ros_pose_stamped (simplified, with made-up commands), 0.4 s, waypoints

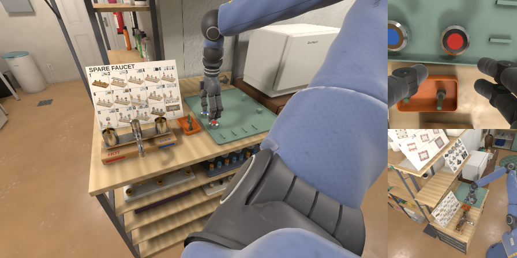R 422 -682 96, 1 1 -100, -83 56 0, 60, tips 0 -42 176, 15 40 178, -15 40 178. Base. Head -56 37. Camera 100 -81 520, 44 -66 -61, -83 -56 0
pose: {position: {x: 0.4223, y: -0.6816, z: 0.0956}, orientation: {x: -0.471, y: 0.882, z: 0.005, w: 0.007}}
gripper: {position: 0.0603}
thumb: {thumb_x: 0.0000, thumb_y: -0.0424, thumb_z: 0.1763}
index: {index_x: 0.0152, index_y: 0.0405, index_z: 0.1777}
middle: {middle_x: -0.0152, middle_y: 0.0402, middle_z: 0.1777}
base: {forward: 0.0000, left: 0.0000, turn_left: 0.000}
head: {pan: -0.979, tilt: 0.650}

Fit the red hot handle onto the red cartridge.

pose: {position: {x: 0.4050, y: -0.7080, z: 0.0650}, orientation: {x: -0.467, y: 0.884, z: 0.000, w: 0.003}}
gripper: {position: 0.0608}
thumb: {thumb_x: 0.0000, thumb_y: -0.0427, thumb_z: 0.1763}
index: {index_x: 0.0152, index_y: 0.0403, index_z: 0.1777}
middle: {middle_x: -0.0152, middle_y: 0.0405, middle_z: 0.1778}
